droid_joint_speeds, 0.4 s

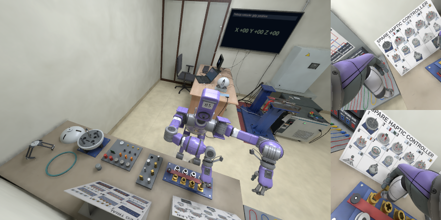R joints 143 8 -91 92 68 -84 83, 564 97 128, 2 2 -100, 100 4 2, 7, tips 16 36 124, 23 56 125, 5 60 125, -10 43 56. L joints 150 72 -78 100 86 -89 28, 531 354 243, 0 0 -100, -100 0 0, 50, tips 15 -14 124, 24 -80 125, 6 -79 125, -10 -40 66. Torso joints 256. Base. Camera 961 -102 1000, -75 -21 -63, -31 95 6

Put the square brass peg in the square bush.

[-0.07, 0.11, 0.04, 0.08, -0.01, 0.21, -0.35, 1.00, -0.004, 0.000, -0.002, 0.000, 0.000, 0.000, 0.000, 0.000, 0.000, 0.000, 0.000, 0.000, 0.00, 0.00, 0.00, 0.00, 0.00, 0.00, 0.00, 0.48, 0.000, 0.000, 0.000, 0.000, 0.000, 0.000, 0.000, 0.000, 0.000, 0.000, 0.000, 0.000, 0.000, 0.000, 0.000, 0.000]
